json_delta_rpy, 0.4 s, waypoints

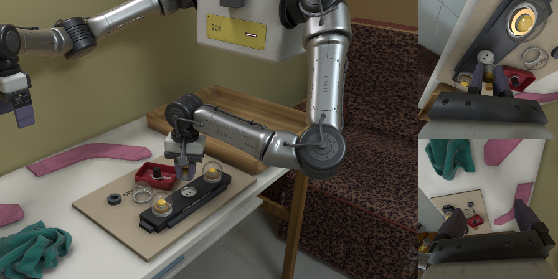R 645 -213 282, 0 0 -100, 0 -100 0, 94. L 370 73 110, 0 0 -100, 50 -87 0, 21. Base. Camera 990 679 683, -67 -57 -48, -65 76 1

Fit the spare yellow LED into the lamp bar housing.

{"right": {"position": {"x": 0.2, "y": -0.5, "z": 0.3}, "rotation": {"roll": -0.1, "pitch": 0.0, "yaw": 0.0}}, "left": {"position": {"x": -5.4, "y": 3.9, "z": -10.9}, "rotation": {"roll": 0.0, "pitch": 0.1, "yaw": -0.3}, "grip": 0.16}}
